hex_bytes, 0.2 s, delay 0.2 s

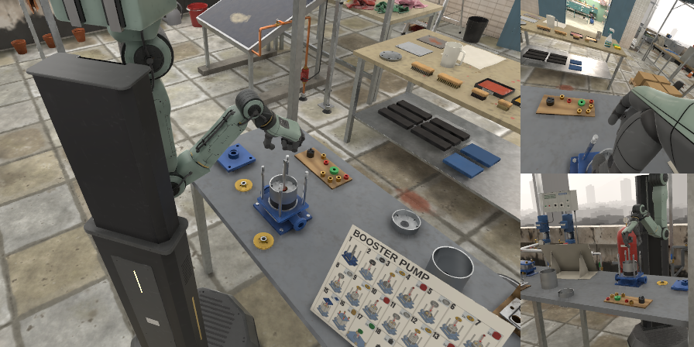R 81 781 1052, -4 97 25, 100 2 9, 37, tips 20 17 140, 20 94 140, 8 52 89, -13 48 79. Base. Camera 1049, 0 65 76, 100 0 0

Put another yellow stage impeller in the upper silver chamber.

8B579E86376D7EE9B9CDC80582D801806804804800800800800800800800800800
